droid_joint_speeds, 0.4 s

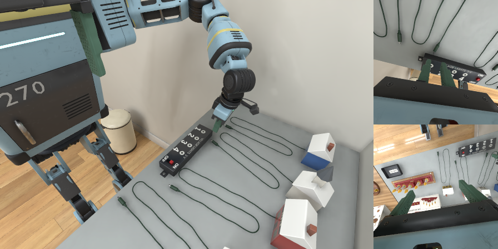R joints 124 17 -71 85 -71 115 -104, 427 -65 1284, 0 0 -100, 0 100 0, 110. L joints -57 132 42 92 111 -66 -145, 451 363 923, -19 0 -98, 8 -100 -1, 24. Torso joints 490. Base. Camera 662 -116 1390, -44 59 -67, 79 61 2

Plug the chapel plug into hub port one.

[0.00, 0.00, 0.00, 0.00, 0.00, 0.00, 0.00, 0.00, -0.26, 0.12, 0.01, -0.14, -0.15, 0.10, -0.65, 0.78, 0.000, 0.000, 0.000, 0.000]
